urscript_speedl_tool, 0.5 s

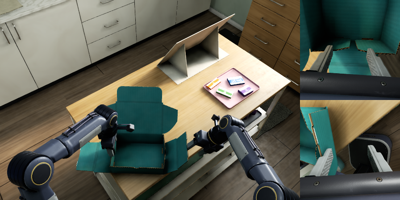R 180 978 524, -50 87 2, 86 50 -3, 65. L -164 982 548, 0 100 0, -9 0 -100, 63. Base. Camera 1928, 0 77 63, 100 0 0

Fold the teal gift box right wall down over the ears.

speedl(in_tool([0.008, -0.168, 0.055, 0.00, 0.01, 0.01]), a=5) # right
rq_move(104) # right
speedl(in_tool([-0.001, 0.000, 0.000, 0.00, 0.00, 0.00]), a=5) # left
rq_move(107) # left
set_base([0.000, 0.000, 0.000])
